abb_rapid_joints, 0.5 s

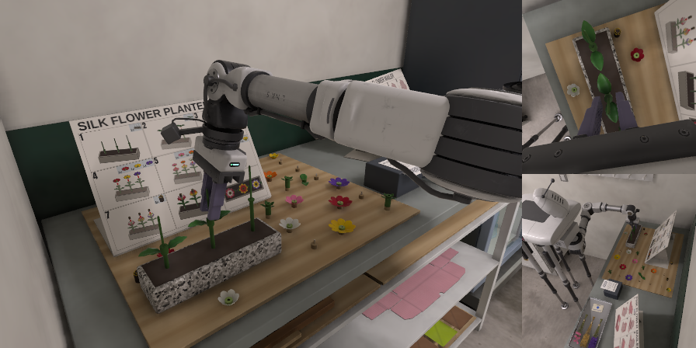R joints -104 106 85 100 86 87 96, 567 442 145, 7 23 -97, 100 -7 6, 23. Torso joints 616. Base. Camera 73 671 443, 75 -52 -40, -58 -81 -4
MoveAbsJ [-103.6,106.2,84.9,100.4,86.3,87.2,95.7], vmax, fine, tool0;
g_MoveTo 23.1;
Set_torso [616.0];
Set_base [0.0,0.0,0.0];

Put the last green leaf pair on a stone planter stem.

MoveAbsJ [-100.4,111.7,80.1,98.6,79.5,92.9,89.7], vmax, fine, tool0;
